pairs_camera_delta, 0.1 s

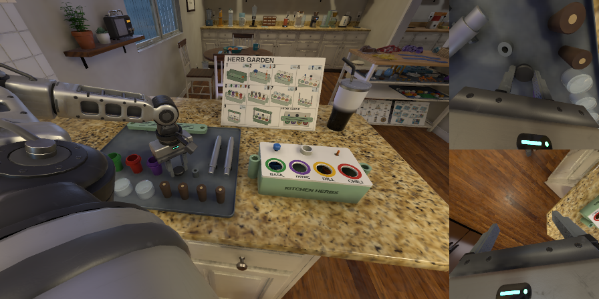R 466 127 3, 0 76 64, -69 -46 55, 110. L -150 64 565, 0 77 64, -78 40 -48, 36. Base. Head 46 40. Camera 439, 0 -77 -64

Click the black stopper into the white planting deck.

R: position x=+0 y=+0 z=+0 | L: position x=+25 y=-21 z=-16 rotation rx=+0.1 ry=+0.1 rz=+0.0 grip=-10
